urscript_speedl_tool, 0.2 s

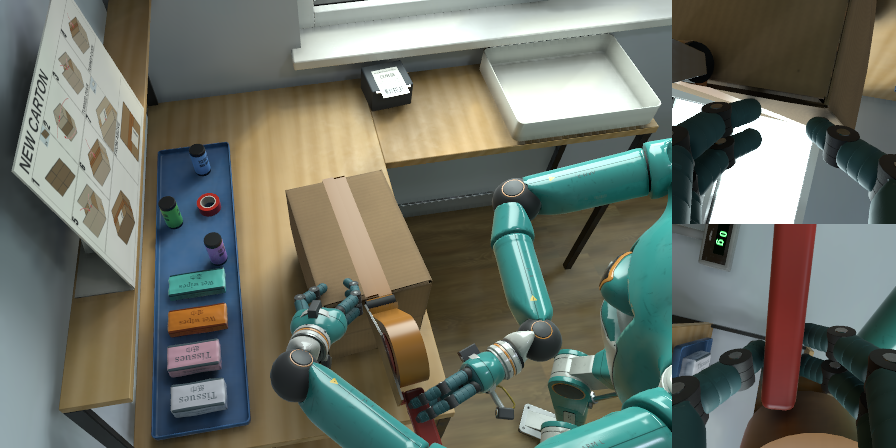R 116 915 296, -88 7 -47, 7 -96 -28, 16, tips 0 -18 145, 12 17 146, -12 14 145. L -19 893 499, 22 48 85, -97 20 14, 30, tips 0 24 145, 12 -23 147, -12 -23 147. Base. Camera 1144, -2 81 58, 100 2 0

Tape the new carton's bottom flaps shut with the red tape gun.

speedl(in_tool([-0.020, -0.006, -0.008, 0.00, 0.00, 0.00]), a=5) # right
rq_move(253) # right
set_thumb([0.000, 0.000, 0.000]) # right
set_index([0.000, 0.000, 0.000]) # right
set_middle([0.000, 0.000, 0.000]) # right
speedl(in_tool([0.000, 0.000, 0.000, 0.00, 0.00, 0.00]), a=5) # left
rq_move(176) # left
set_thumb([0.000, -0.008, -0.005]) # left
set_index([0.000, 0.000, 0.000]) # left
set_middle([0.000, 0.000, 0.000]) # left
set_base([0.000, 0.000, 0.00])
